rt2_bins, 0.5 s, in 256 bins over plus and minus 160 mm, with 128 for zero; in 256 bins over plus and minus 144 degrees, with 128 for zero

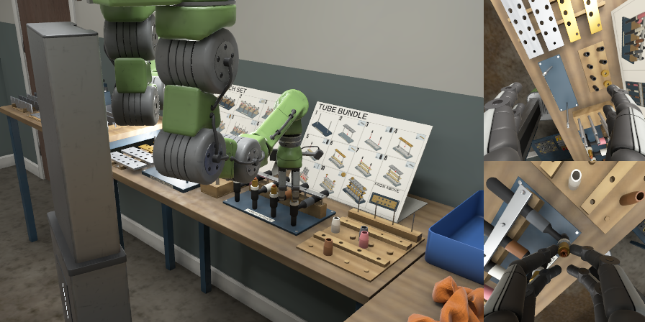R 441 39 955, 0 0 -100, -52 -86 0, 14, tips 18 -15 147, 18 15 147, -18 11 146, -18 -13 146. L 301 589 1068, 0 0 -100, 100 -9 0, 126, tips 18 74 147, 18 -74 147, -18 -74 147, -18 74 147. Base. Camera -263 -995 1529, 44 82 -35, 88 -48 0

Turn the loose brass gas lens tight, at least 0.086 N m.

0 142 134 128 128 128 71 255 129 133 127 128 123 126 128 122 126 128 134 126 128 128 128 128 128 128 0 128 128 128 128 128 128 128 128 128 128 128 128 128 128 128
